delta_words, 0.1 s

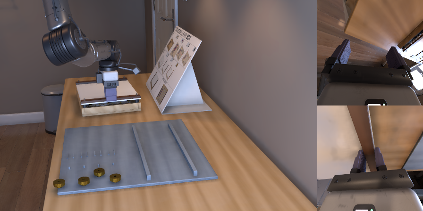R -189 456 1514, 0 100 0, 25 0 -97, 25. L -435 408 2026, 20 94 -28, 55 -34 -76, 94. Base. Camera 521, -1 31 95, 100 3 0

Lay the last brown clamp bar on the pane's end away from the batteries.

R down 1 open 11 L right 0
